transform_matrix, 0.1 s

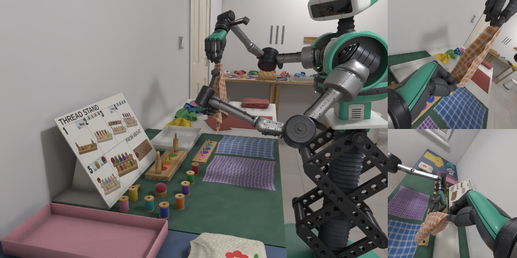R 524 1 391, -3 18 -98, 29 94 16, 0, tips 13 39 125, 19 50 125, 4 48 126, -13 47 122, -27 48 110. L 511 75 212, -50 -74 -46, -82 57 -2, 0, tips 14 -43 124, 20 -51 126, 4 -46 125, -13 -47 122, -28 -49 109. Base. Camera 331 1307 496, 21 -93 -30, -97 -22 1
right matrix: -0.957 0.289 -0.035 0.524 0.278 0.943 0.181 0.001 0.085 0.164 -0.983 0.391; gripper: 0.000; thumb: 0.013 0.039 0.125; index: 0.019 0.050 0.125; middle: 0.004 0.048 0.126; ring: -0.013 0.047 0.122; little: -0.027 0.048 0.110
left matrix: -0.272 -0.824 -0.496 0.511 -0.372 0.566 -0.736 0.075 0.887 -0.016 -0.461 0.212; gripper: 0.000; thumb: 0.014 -0.043 0.124; index: 0.020 -0.051 0.126; middle: 0.004 -0.046 0.125; ring: -0.013 -0.047 0.122; little: -0.028 -0.049 0.109
base: 0.000 0.000 0.000

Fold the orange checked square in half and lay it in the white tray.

right matrix: -0.929 0.371 -0.016 0.525 0.360 0.911 0.202 -0.011 0.089 0.182 -0.979 0.390; thumb: 0.017 0.059 0.117; index: 0.020 0.039 0.121; middle: 0.005 0.043 0.123
left matrix: -0.297 -0.852 -0.431 0.514 -0.429 0.522 -0.737 0.080 0.853 -0.034 -0.521 0.222; thumb: 0.017 -0.060 0.118; index: 0.020 -0.040 0.122; middle: 0.004 -0.042 0.123
